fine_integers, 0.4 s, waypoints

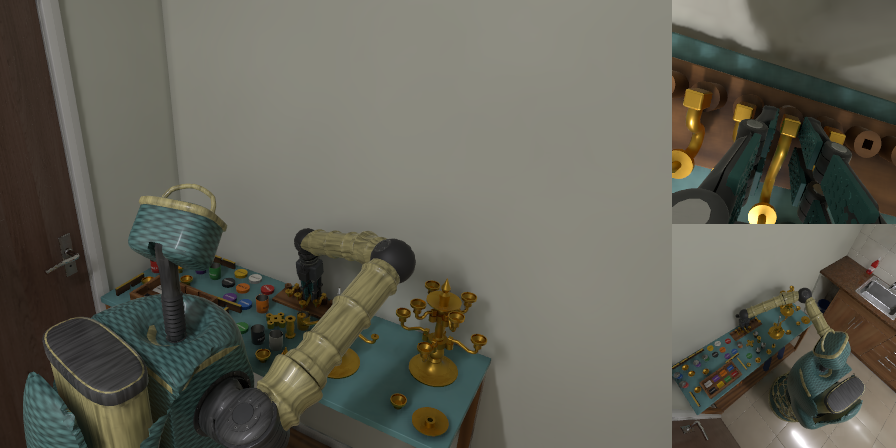R 736 236 53, 17 4 -98, 21 -98 0, 22. Camera -463 -869 1174, 68 57 -46, 66 -75 4
73572,23552,5312,-30902,-3229,-2726,2234

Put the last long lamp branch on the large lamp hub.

73646,23546,5219,-30881,-3221,-2795,36
